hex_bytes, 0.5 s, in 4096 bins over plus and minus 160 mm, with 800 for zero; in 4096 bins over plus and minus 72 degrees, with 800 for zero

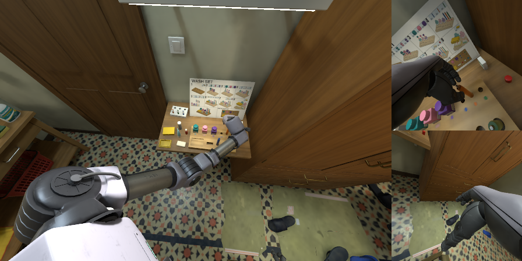R 310 772 -224, 0 100 0, 71 0 70, 96, tips 15 -12 123, 26 105 124, 5 106 125, -16 106 122, -40 102 103. L 223 727 446, 3 100 1, -14 2 -99, 24, tips 15 -27 124, 22 -67 125, 5 -67 125, -11 -40 66, -27 -38 59. Base. Head 45 60. Camera 856, 0 87 50, 100 0 0

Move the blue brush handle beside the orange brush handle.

800800800800800800000800800800800800800800800800800800800800800800645A9F63D7E57E7BC3B9E800800800800800800800800800800800800800800800800800800800800
